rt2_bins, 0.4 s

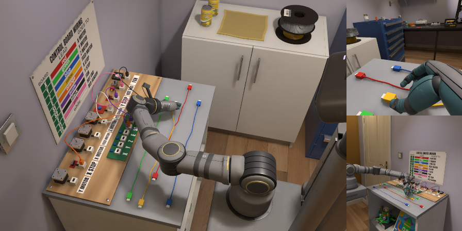R 414 -398 896, 0 -75 -66, -100 0 0, 16, tips 13 19 105, 13 60 105, 5 36 62. Base. Camera 161 612 1960, 16 -66 -74, -97 -24 0

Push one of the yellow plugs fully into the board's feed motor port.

0 128 128 128 130 127 127 203 128 128 128 128 128 128 128 128 128 128 128 128
